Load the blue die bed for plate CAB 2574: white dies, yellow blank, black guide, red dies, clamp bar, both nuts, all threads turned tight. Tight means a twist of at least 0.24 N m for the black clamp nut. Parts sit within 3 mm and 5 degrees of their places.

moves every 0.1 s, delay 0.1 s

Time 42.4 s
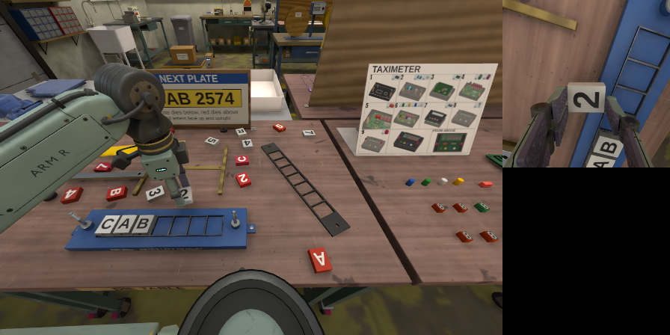C545 R453588315500600501525501403046e414552240 E500545

R477500463499518500500e515497449
R486503477499511500500e510500469
R492504488499506500500e505501484
R497504496e500504495
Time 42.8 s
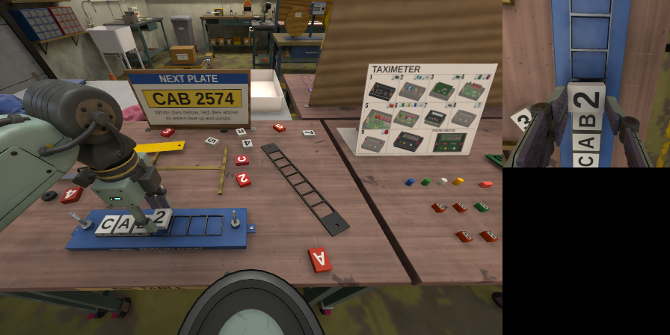C545 R445589301500600500503500400046e419551219 E500545

hold
hold
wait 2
R499502501
R499505501
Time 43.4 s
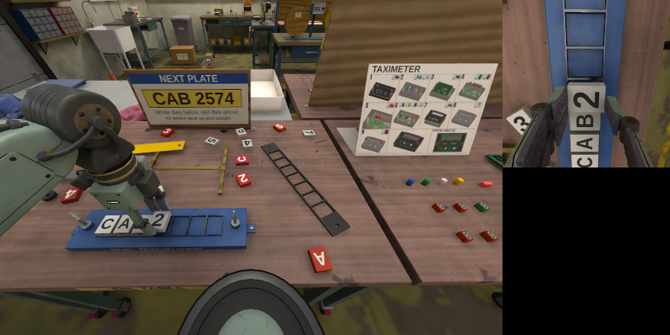C545 R445590301500600500502500400046e420552217 E500545

R499507501
R499507501
R499507500
R500506500
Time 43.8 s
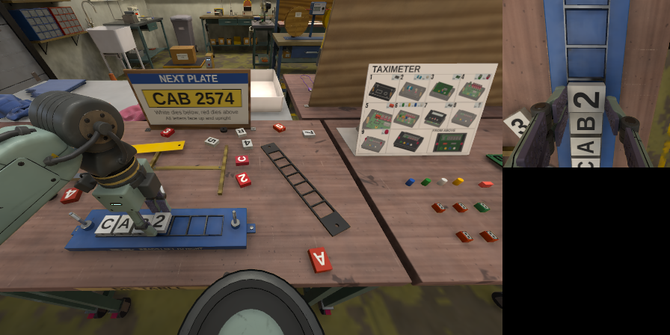C545 R444592301500600500502500400046e419553218 E500545

R500504500
R500503500
hold
hold
